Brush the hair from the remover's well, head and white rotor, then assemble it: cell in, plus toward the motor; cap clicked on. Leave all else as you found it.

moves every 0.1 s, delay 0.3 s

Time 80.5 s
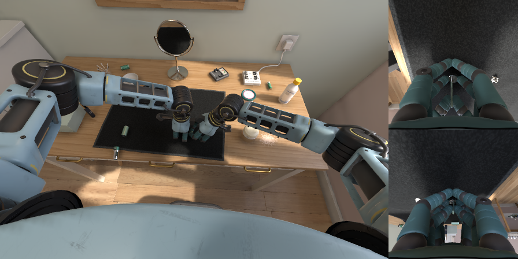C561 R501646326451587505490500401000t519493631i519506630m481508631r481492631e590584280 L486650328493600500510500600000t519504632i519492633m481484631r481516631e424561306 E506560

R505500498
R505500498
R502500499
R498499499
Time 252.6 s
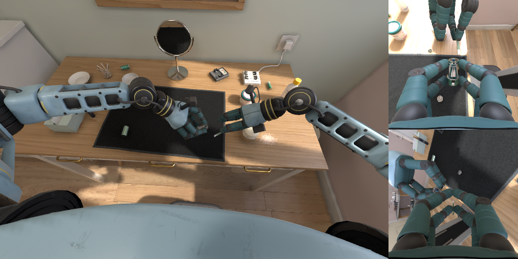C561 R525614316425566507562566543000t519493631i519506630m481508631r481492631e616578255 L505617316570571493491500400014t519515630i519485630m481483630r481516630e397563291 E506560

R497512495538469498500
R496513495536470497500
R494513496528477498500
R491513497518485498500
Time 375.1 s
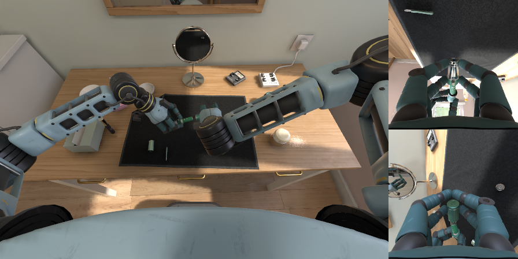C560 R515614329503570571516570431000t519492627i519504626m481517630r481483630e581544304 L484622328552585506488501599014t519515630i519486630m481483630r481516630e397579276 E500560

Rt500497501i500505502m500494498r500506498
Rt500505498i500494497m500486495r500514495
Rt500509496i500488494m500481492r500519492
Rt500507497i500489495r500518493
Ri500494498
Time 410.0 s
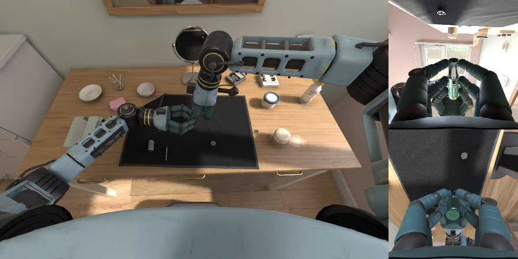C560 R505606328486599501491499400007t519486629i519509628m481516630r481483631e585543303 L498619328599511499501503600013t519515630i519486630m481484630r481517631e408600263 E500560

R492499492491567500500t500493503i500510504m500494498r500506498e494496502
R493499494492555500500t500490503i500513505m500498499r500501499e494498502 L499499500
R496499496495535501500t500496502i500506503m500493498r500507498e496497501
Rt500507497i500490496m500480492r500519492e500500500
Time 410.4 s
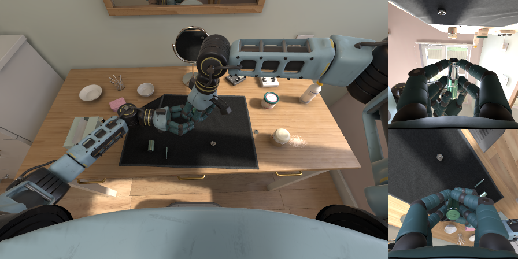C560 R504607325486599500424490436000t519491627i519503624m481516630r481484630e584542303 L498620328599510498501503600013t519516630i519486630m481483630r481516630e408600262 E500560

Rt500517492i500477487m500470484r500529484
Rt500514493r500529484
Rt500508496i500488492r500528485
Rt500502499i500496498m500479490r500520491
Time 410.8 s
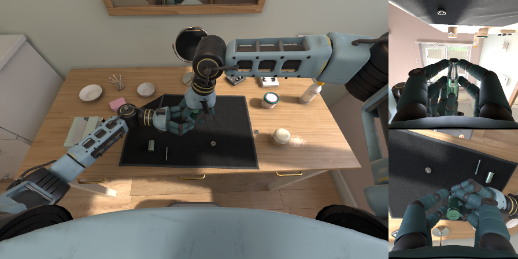C560 R502606324486599500403486481001t519489628i519506626m481516630r481483630e583541304 L498619328599510498501503600013t519516630i519486630m481482630r481515630e408600262 E500560

Rt500496502i500505502m500489495r500510496
Rt500490504i500514505m500498499r500501500
hold
Rt500502499i500497499m500485494r500514495 Lt500484493m501531484
Rt500514494i500481491m500474488r500525488
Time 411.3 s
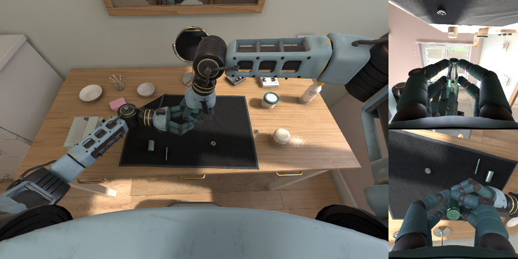C560 R502607324486599500403486482000t519490627i519503625m481517630r481484630e583542304 L498620328599510498501503600013t519515630i519486630m481482630r481515630e408600262 E500560

Rt500517493i500476488m500470485r500529485
Rt500508496i500488493m500476488r500523488
Rt500495502i500505502m500490496r500509496
Rt500485504i500520506m500504500r500495500
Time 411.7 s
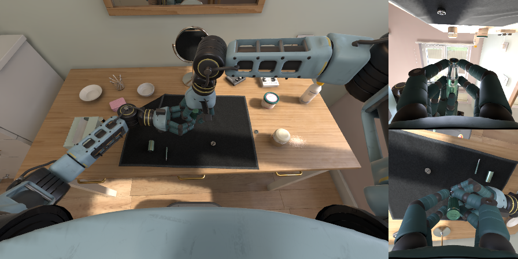C560 R502607324486599500403486482000t519491626i519503625m481516630r481484630e583542304 L498620328599510498501503600013t519515630i519486630m481482630r481515630e408600262 E500560

Rt500484504i500523506m500508501r500492501
Rm500508501r500492501
Ri500509502m500506501
Rt500499501i500503501m500502501r500498501
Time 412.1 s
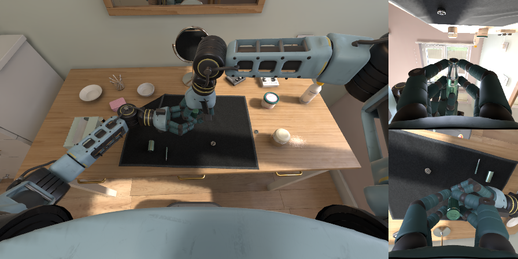C560 R502607324486599500403486481014t519482629i519512628m481519630r481482630e583542304 L498620328599510498501503600013t519515630i519486630m481482630r481515630e408600262 E500560

hold
Rm500499500
Rt500501500i500499500
hold
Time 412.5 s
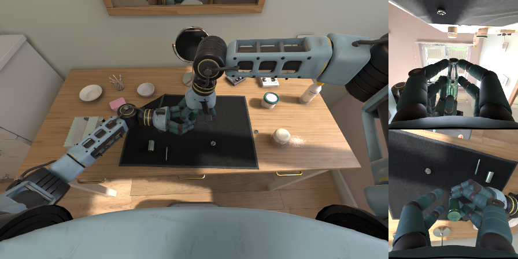C560 R502607324486599500403486481034t519475631i519525631m481525632r481476631e583542304 L498620328600510499501503600013t519515630i519486630m481482630r481515630e408600262 E500560

hold
R502499499502487499500
R505500500505469499500
R507500502507454500500
R508501503507447500500
R507500505507445500500
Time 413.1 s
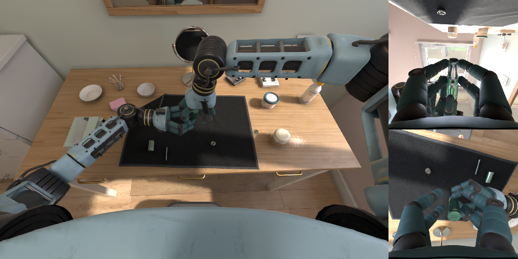C560 R502607324486599500403486478033t519475631i519524631m481524631r481476632e583542304 L498620328600510499501503600013t519515630i519486630m481482630r481515630e408600262 E500560

R506500506508445500500
R505500507508445500500
R504500507508445500500
R503500505506457500500
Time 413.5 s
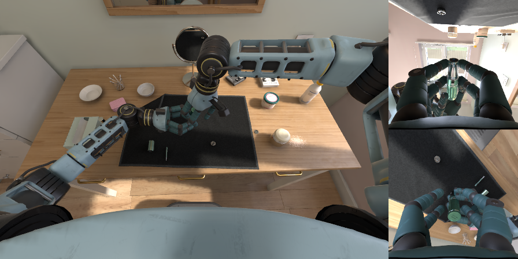C560 R504607325486599500430490429033t519475631i519524631m481524631r481476632e584543303 L498620328600510499501503600013t519515630i519486630m481482630r481515630e408600262 E500560

R502500503504475500500
hold
R500499499501497500500
hold
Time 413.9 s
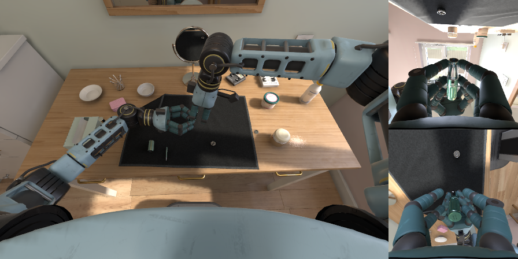C560 R506607328486599499488498401033t519475631i519524631m481524631r481476632e585544303 L498620328600510499501503600013t519515630i519486630m481482630r481515630e408600262 E500560

hold
R499499498
R499499497t500506500i500495500m500494500r500506500
hold
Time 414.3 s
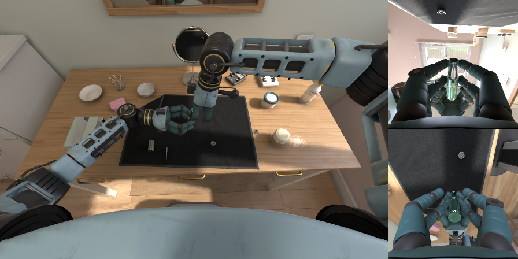C560 R506607328486599500493499400033t519476631i519524631m481524631r481476632e585544303 L498620328600510499501503600013t519515630i519486630m481482630r481515630e408600262 E500560

Rt500506500i500495500m500494500r500506500 Li501525487m501531484r501469482
Rt500502500i500498500m500499500r500502500
R500500499t500505498i500492498m500491497r500509497
Rt500510496i500485494m500484493r500517493
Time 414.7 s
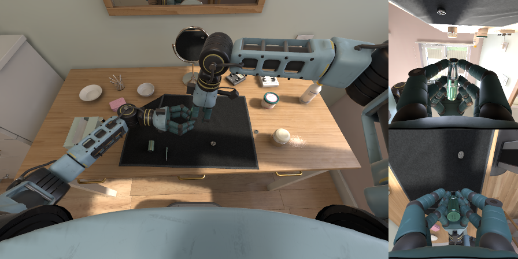C560 R505607328486599500493499400025t519480631i519521631m481520631r481479632e585544303 L498620328600510499501503600013t519515630i519486630m481482630r481515630e408600262 E500560

Rt500511495i500483493m500481492r500520491
Rt500513494i500480490m500474487r500527487
Rt500511495i500483491m500471485r500530484
Rt500507497i500490495m500474487r500527487
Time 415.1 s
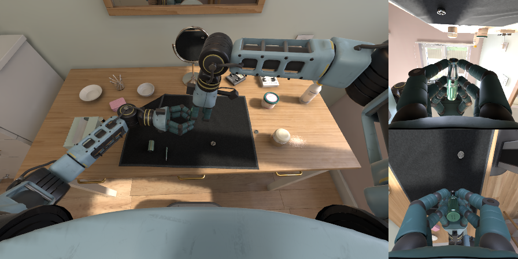C560 R505607328486599500493499400010t519486629i519513629m481517631r481482631e585544303 L498620328600510499501503600013t519515630i519486630m481482630r481515630e408600262 E500560

Rt500500501i500499500m500483493r500517493
Rt500493503i500509504m500493498r500508498
Rt500491503i500513504m500497499r500504499
Rt500496501i500506502m500491497r500509497
Rt500508496i500490495m500479491r500521491
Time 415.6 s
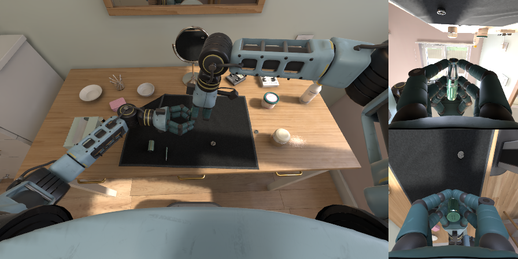C560 R505607328486599500493499400000t519492628i519505626m481517630r481483631e585544303 L498620328600510499501503600013t519515630i519486630m481482630r481515630e408600262 E500560

Rt500517492i500477487m500469484r500531483
Rt500514493
Rt500506497i500490494m500474486r500527486
Rt500499501i500499500m500483493r500518493
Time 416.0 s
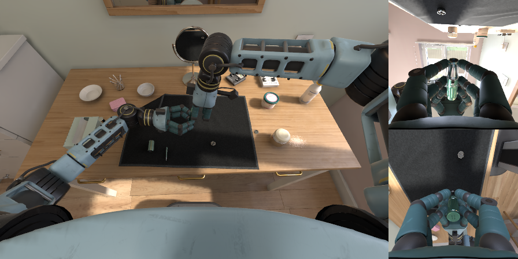C560 R505607328486599500493499400000t519493626i519505625m481517631r481483631e585544303 L498620328600510499501503600013t519515630i519486630m481482630r481515630e408600262 E500560

Rt500493503i500509504m500492497r500508497
Rt500490504i500513505m500497499r500504499
Rt500496501i500506502m500491497r500509497
Rt500507496i500490495m500479491r500521491
Rt500517492i500477487m500469484r500531483
Ri500480489
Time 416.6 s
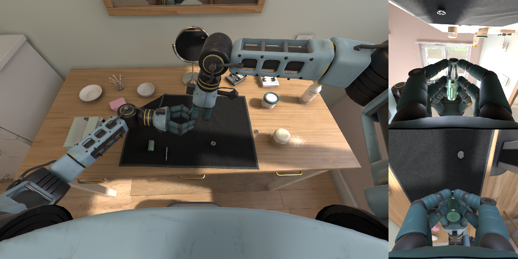C560 R505607328486599500493499400007t519487629i519510628m481518631r481482631e585544303 L498620328600510499501503600013t519515630i519486630m481482630r481515630e408600262 E500560

Rt500506498i500491495m500474487r500527487
Rt500499501i500500501m500483493r500518493
Rt500492503i500509504m500492497r500508497
Rt500490504i500513505m500497499r500504499
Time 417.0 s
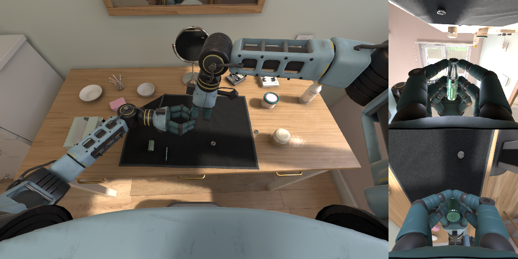C560 R505607328486599500493499400000t519493626i519504625m481517630r481483631e585544303 L498620328600510499501503600013t519515630i519486630m481482630r481515630e408600262 E500560

Rt500496501i500506502m500491497r500509497
Rt500508496i500490495m500479491r500521491
Rt500517492i500477487m500469484r500531483
Ri500480489m500470484
Rt500506498i500491495m500474487r500527487
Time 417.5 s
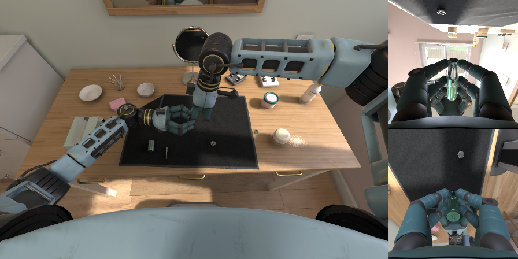C560 R505607328486599500493499400012t519485630i519513629m481518631r481482631e585544303 L498620328600510499501503600013t519515630i519486630m481482630r481515630e408600262 E500560

Rt500499501i500500501m500483493r500518493
Rt500492503i500510504m500492497r500508497
Rt500490504i500513505m500497499r500504499
Rt500496501i500506502m500491497r500509497
Rt500508497i500490495m500479491r500521491
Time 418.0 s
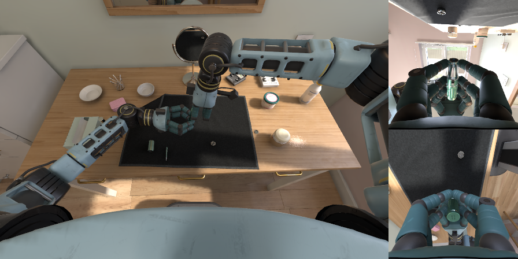C560 R505607328486599500493499400000t519492627i519505625m481517631r481483631e585544303 L498620328600510499501503600013t519515630i519486630m481482630r481515630e408600262 E500560

Rt500517492i500477487m500469484r500531484
Ri500480489m500470484
Rt500506497i500491495m500474486r500527486
Rt500499501i500500501m500483493r500518493
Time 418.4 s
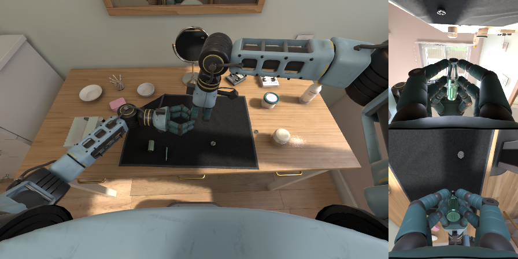C560 R505607328486599500493499400007t519488628i519511628m481517631r481483631e585544303 L498620328600510499501503600013t519515630i519486630m481482630r481515630e408600262 E500560

Rt500492503i500510504m500492497r500508497
Rt500490504i500513505m500497499r500504499
Rt500496501i500506502m500491497r500509497
Rt500508497i500490496m500479492r500521491
Rt500517492i500477488m500469484r500531484
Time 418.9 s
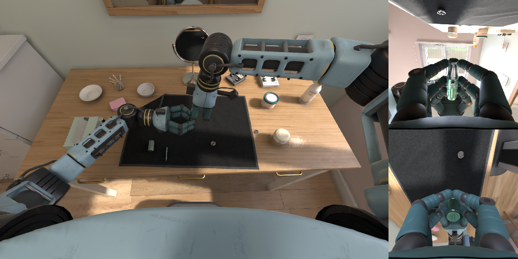C560 R505607328486599500493499400000t519490628i519506626m481517631r481483631e585544303 L498620328600510499501503600013t519515630i519486630m481482630r481515630e408600262 E500560

Rm500470484
Rt500506498i500490495m500474487r500527487
Rt500499501i500501500m500483493r500518493
Rt500492503i500510504m500493497r500508497
